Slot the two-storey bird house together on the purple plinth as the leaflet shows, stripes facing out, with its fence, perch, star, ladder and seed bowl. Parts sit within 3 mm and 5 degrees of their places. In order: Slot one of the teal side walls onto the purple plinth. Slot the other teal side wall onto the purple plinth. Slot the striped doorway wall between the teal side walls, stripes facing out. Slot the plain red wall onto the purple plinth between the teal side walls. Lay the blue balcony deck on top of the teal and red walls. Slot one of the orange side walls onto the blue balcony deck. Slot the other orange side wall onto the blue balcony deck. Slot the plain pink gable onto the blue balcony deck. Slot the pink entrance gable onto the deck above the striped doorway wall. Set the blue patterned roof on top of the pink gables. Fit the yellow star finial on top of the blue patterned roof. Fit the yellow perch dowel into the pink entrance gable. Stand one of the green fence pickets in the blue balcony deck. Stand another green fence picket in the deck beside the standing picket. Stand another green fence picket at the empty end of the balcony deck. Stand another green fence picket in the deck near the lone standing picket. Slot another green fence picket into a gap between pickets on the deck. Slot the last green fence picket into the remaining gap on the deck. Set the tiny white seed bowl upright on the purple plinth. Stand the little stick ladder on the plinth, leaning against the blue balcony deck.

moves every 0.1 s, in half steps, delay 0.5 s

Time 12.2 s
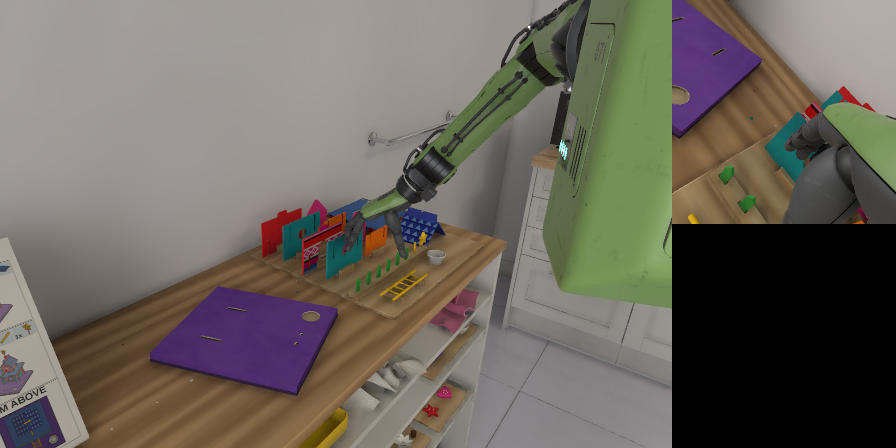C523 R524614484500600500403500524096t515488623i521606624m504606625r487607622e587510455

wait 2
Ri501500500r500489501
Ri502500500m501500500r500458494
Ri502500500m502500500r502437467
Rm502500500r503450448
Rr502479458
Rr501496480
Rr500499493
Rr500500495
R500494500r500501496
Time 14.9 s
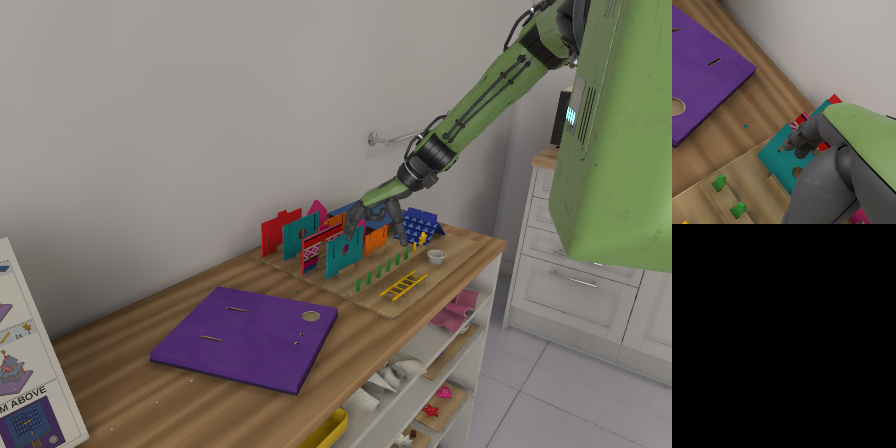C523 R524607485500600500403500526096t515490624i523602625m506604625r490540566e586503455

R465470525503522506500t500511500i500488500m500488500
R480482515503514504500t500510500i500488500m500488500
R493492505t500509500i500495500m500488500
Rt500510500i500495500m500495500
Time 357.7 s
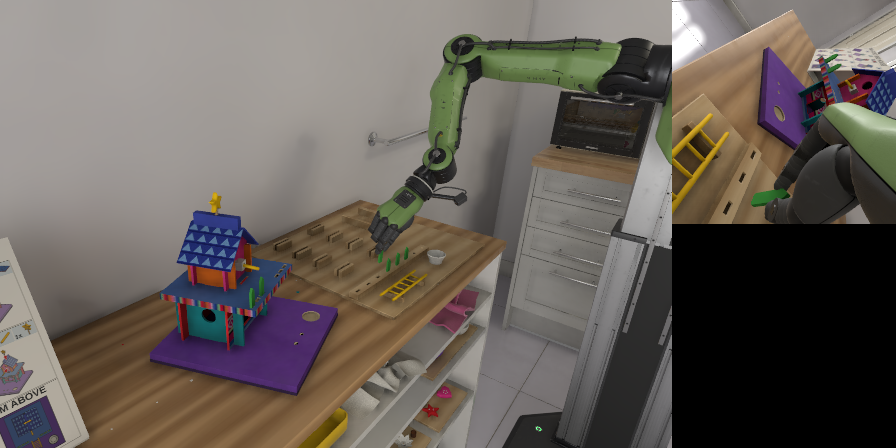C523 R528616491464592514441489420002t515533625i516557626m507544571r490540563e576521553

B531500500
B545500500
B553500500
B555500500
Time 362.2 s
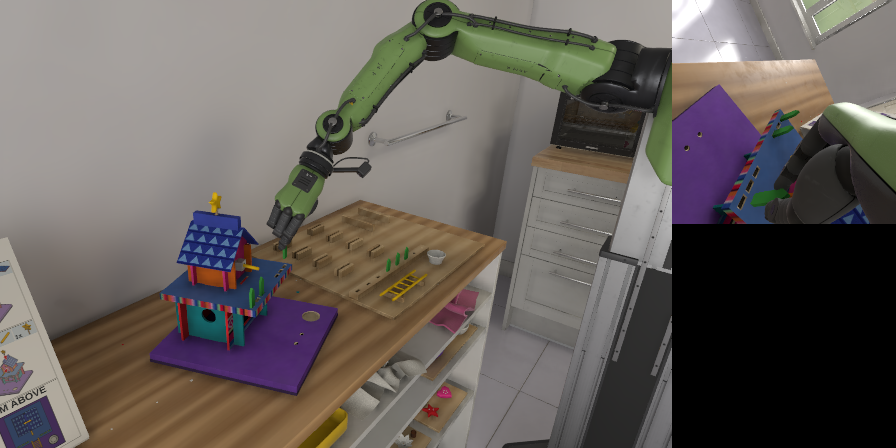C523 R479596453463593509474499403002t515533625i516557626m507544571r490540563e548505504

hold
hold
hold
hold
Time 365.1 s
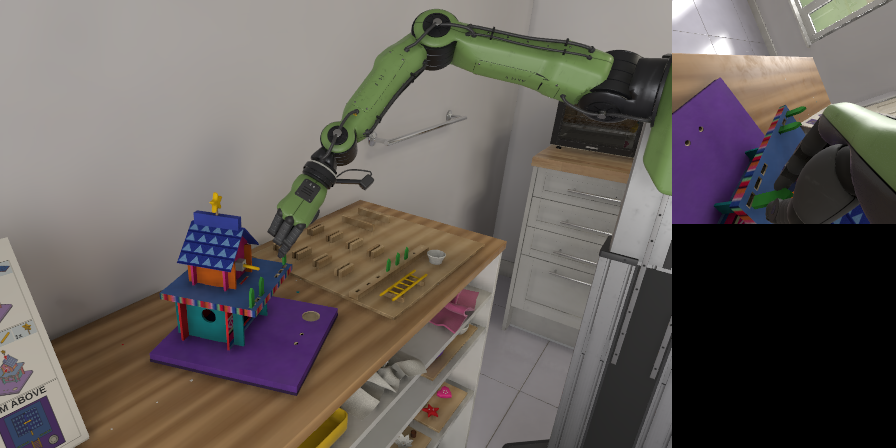C523 R479601453458591509473498404002t514533625i516557625m507544571r490540563e548510505

hold
R500504500
R500508500
R500508500t501504499
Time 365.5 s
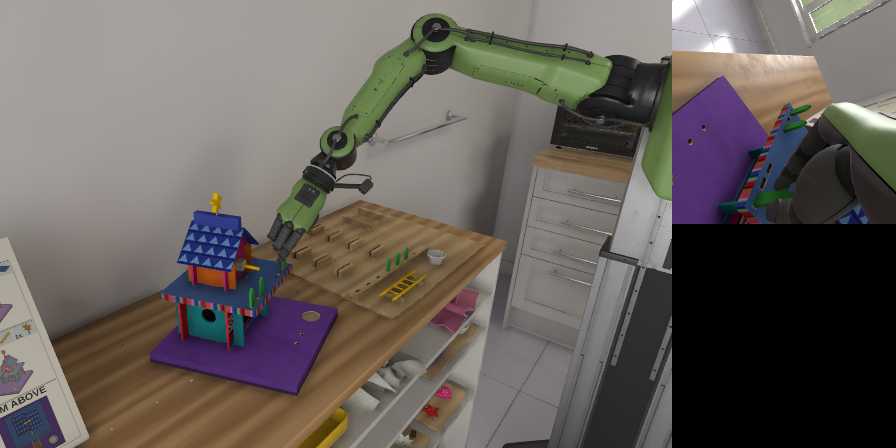C523 R479602452458590509473498404002t514533625i516557626m507544571r490540563e548511505

hold
hold
hold
Rt500502500i500498500
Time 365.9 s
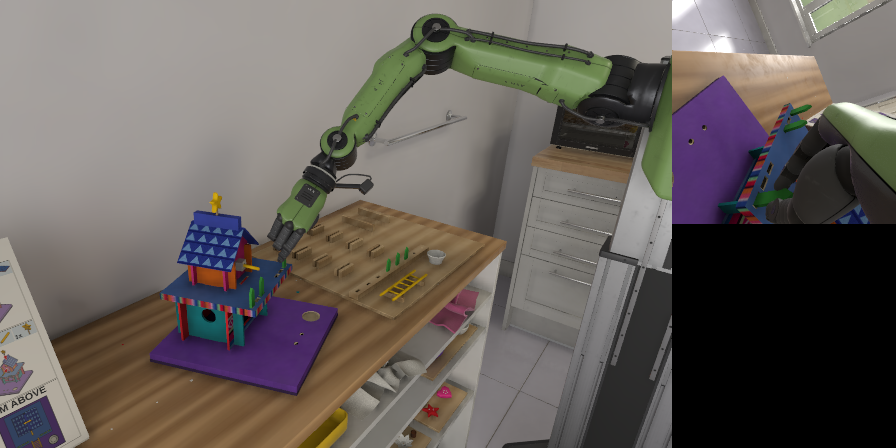C523 R479603453458590509473498404002t514533625i516557626m507544571r490540563e548512505

Rt500501500i500499500
Rt500499500i500501500
Rt500497500i500503500
Rt500496500i499504500
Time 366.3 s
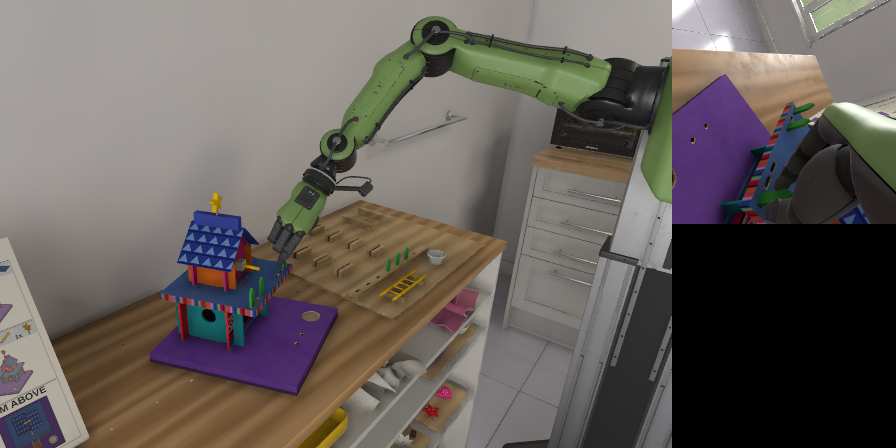C523 R479604453459590509473498404002t515533625i516557626m507544571r490540563e548513505

hold
Rt500499500i499503500m500500502r500500502
Rt500501499
Rr500500502
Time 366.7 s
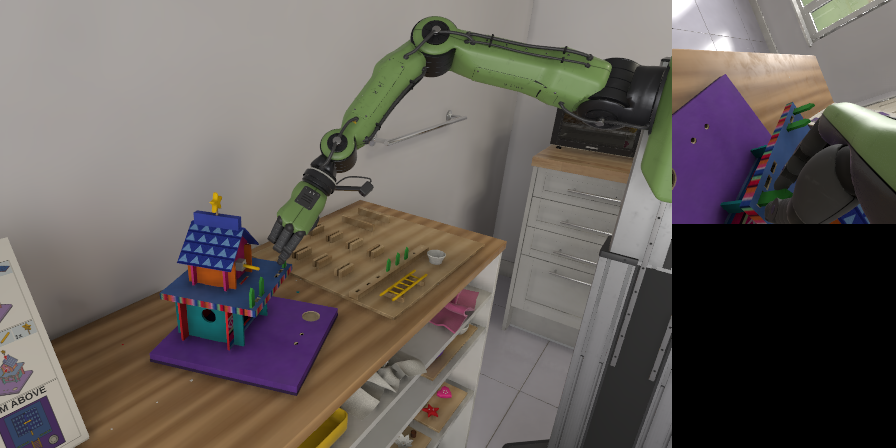C523 R479604453459590509473498404004t515532625i516558626m507544571r490540563e548513505

Rm499500502r500500502
hold
hold
R500496500
R500484500e500488502
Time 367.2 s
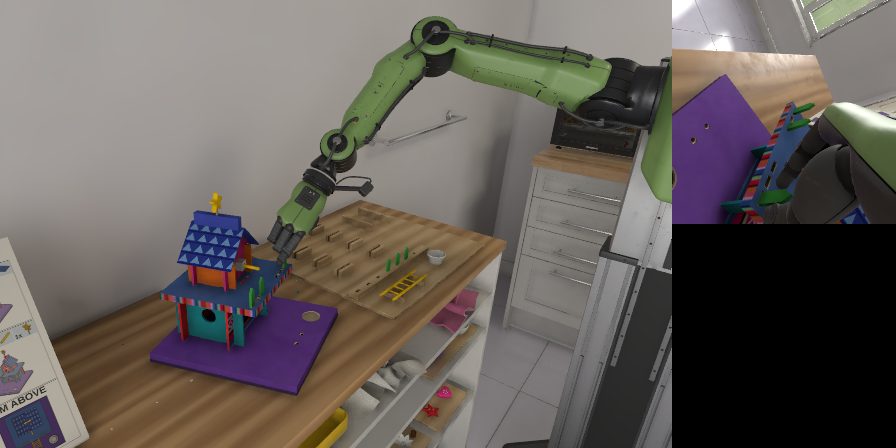C523 R479604453459591509473498404008t515530624i515562626m507544573r490540565e548513505

R500470500e500470502
R502462500e500462500
R502468500e500468502
R502484500e500484502
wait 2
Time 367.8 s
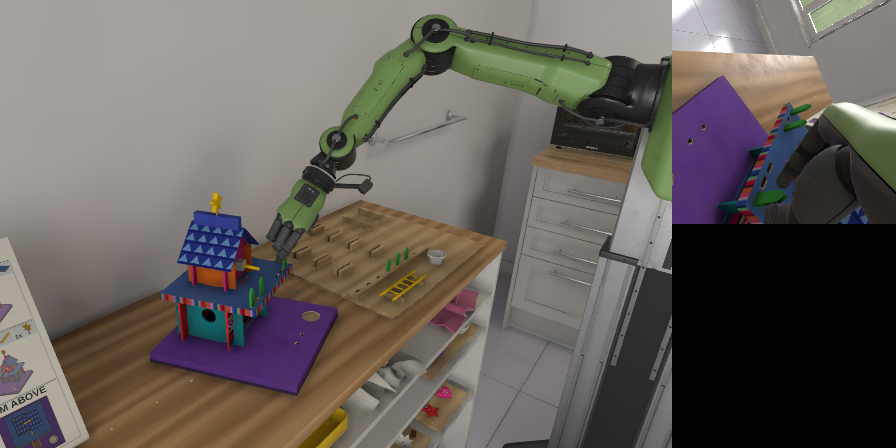C523 R479601453459591509473498404008t515530624i515563626m506544574r490540566e548512505

hold
hold
R505488493492504501500t500499500i500502499
R508480487484508500500
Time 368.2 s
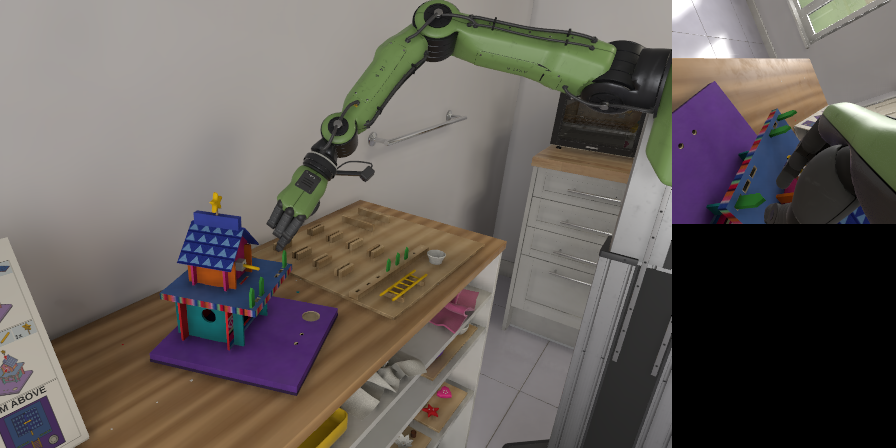C523 R479596453458590509473498404008t515530624i515563626m506544574r490540566e548505505

R516476482476510499500i500502500
R523476477469512498500m500499500
R534482469470516502500
R544494470476520505500
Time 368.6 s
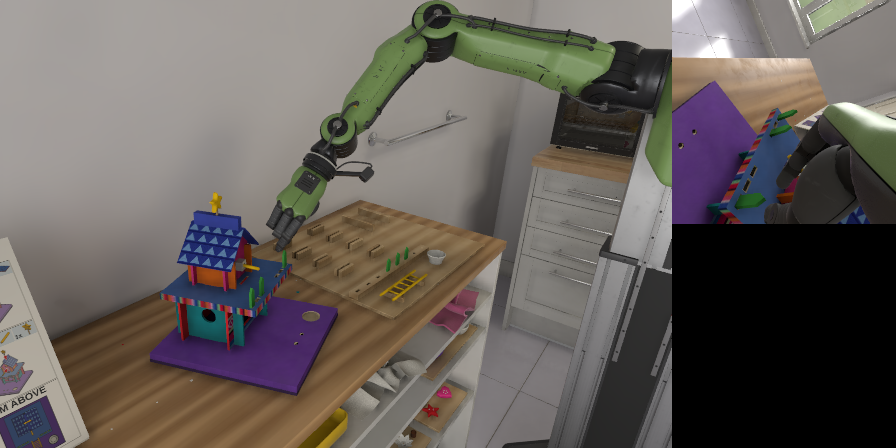C523 R479596452458591509473497404008t515530624i515563626m506544574r490540566e548506505

R554518485491524509500
R559538504506524513500
R556546523518522514500
R549544538526518511500
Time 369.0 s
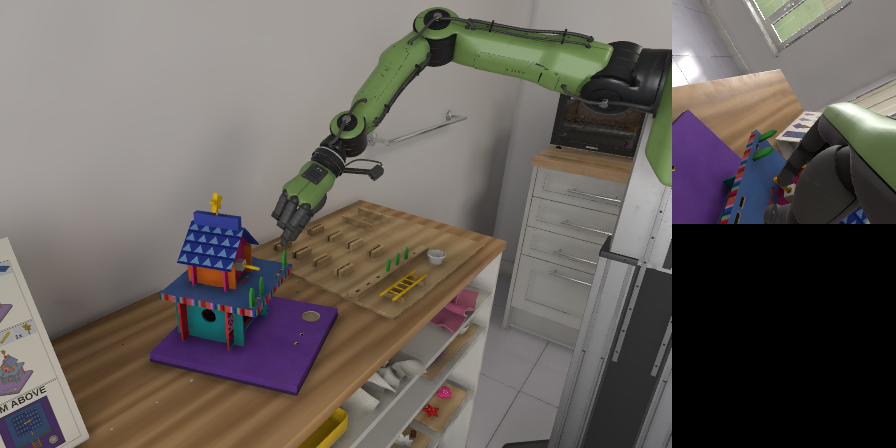C523 R483591447459591495465479409010t515529624i515564626m506544575r490540566e550508513

R547540546530514510500
R545534547530512510500
R533522538525510507500
R522514525517506506500
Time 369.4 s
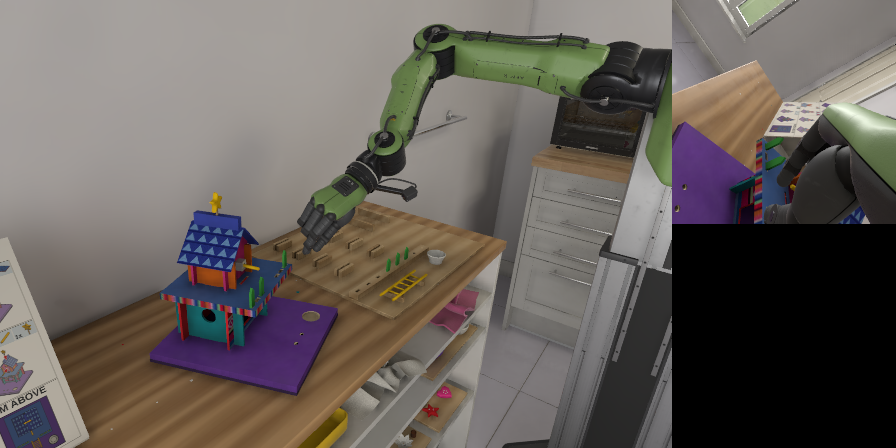C523 R494596446452587499452473417010t515529624i515564626m506543575r490540566e553516521

R512508513
R504504503504500499500
hold
hold
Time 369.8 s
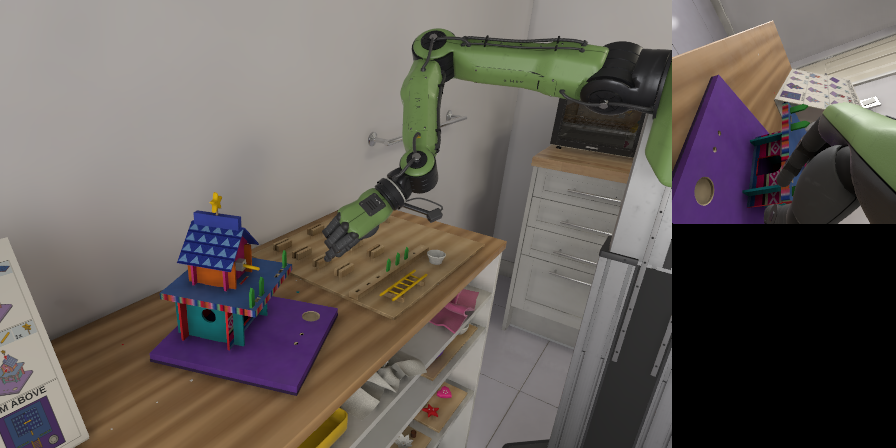C523 R504604456446581522445485418010t515529624i515564626m506543575r490540566e553518521

R500500500
hold
B497500500
B486500500
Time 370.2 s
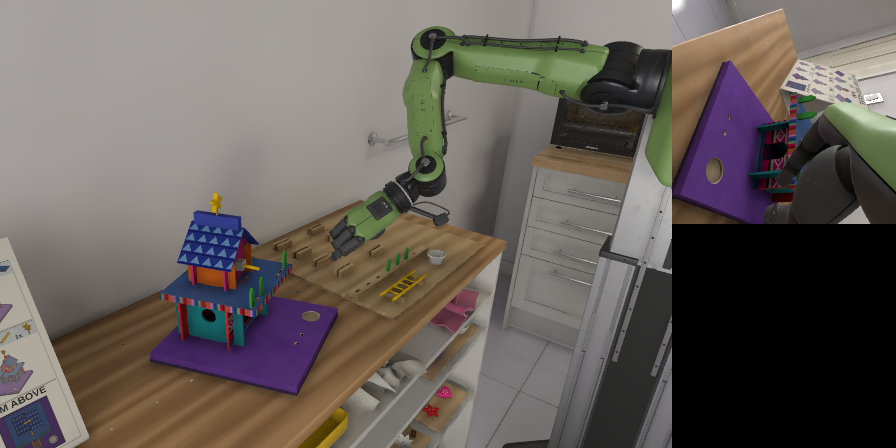C523 R505605459444578528444489418010t515529624i515564626m506543575r490540566e552517519

B472500500
B459500500
B449500499
B442500499
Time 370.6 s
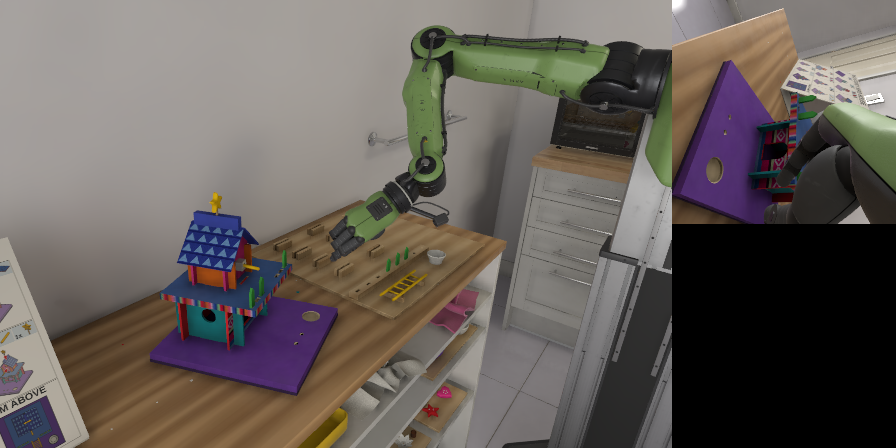C523 R505605459444578528444489418010t515529624i515564626m506543575r490540566e552517519

B440500500
B443500500
B450500500
B460500500
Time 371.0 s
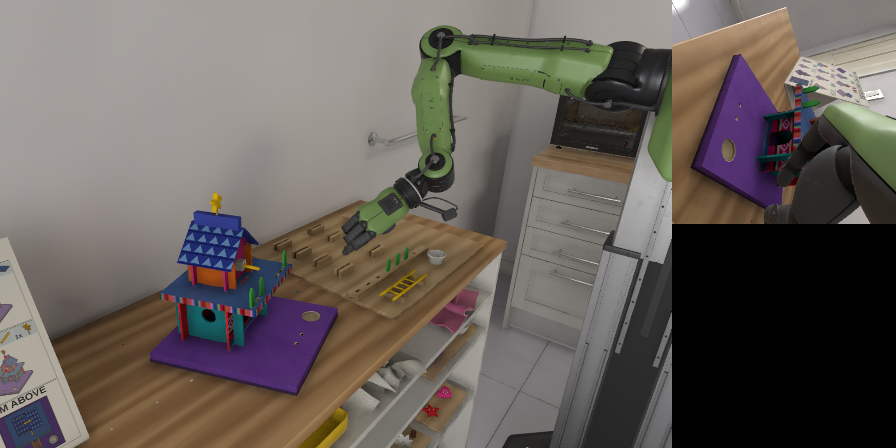C523 R513605470445578528444490418010t515529624i515564626m506543575r490540566e558517527

B472500500
B486500500
hold
hold
